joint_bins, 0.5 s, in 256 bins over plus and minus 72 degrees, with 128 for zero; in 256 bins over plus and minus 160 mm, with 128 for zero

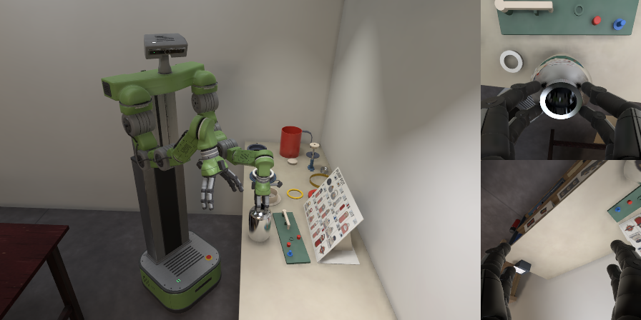R joints 3 22 80 37 118 150 25, 637 -227 433, 41 -2 -91, 0 100 -2, 126, tips 18 -74 147, 18 74 147, -18 74 147, -18 -74 147. L joints -13 15 54 43 122 145 -89, 580 79 185, 0 0 -100, 72 -70 0, 52, tips 18 34 147, 18 -34 147, -18 -34 147, -18 34 147. Torso joints 723. Base. Camera 1262 -855 1086, -57 65 -49, 74 67 2

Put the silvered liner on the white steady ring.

128 128 128 128 128 128 128 255 128 128 128 128 128 128 128 128 128 128 128 128 128 128 128 128 128 128 128 51 128 118 126 128 140 125 128 140 125 128 116 125 128 128 128 128
